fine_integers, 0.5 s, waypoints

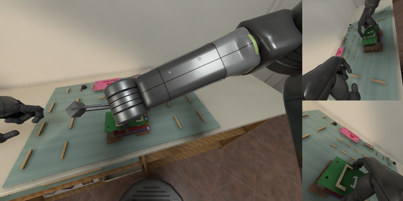R 401 102 80, -5 8 -100, 97 24 -3, 85, tips 15 -3 125, 24 97 125, 6 96 125, -10 43 56, -22 42 51. L 321 359 147, 0 0 -100, -82 57 0, 18, tips 17 -24 107, 17 -70 108, 6 -43 74, -10 -40 66, -21 -39 59. Base. Head 0 36. Camera 188 3 421, 66 0 -75, 0 -100 0
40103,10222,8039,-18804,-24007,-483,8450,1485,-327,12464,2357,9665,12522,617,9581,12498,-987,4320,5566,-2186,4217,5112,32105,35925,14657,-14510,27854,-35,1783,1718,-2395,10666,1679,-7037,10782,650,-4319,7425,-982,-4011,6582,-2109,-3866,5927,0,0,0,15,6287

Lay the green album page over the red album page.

40066,10212,7496,-18801,-24012,-485,6978,1505,1169,12549,2300,8847,12626,619,8970,12500,-999,4349,5548,-2150,4216,5111,32105,35911,14662,-14508,27855,-31,1826,1715,-2388,10667,1676,-7105,10833,651,-4320,7436,-987,-4014,6583,-2083,-3857,5920,-12,-5,2,15,6284
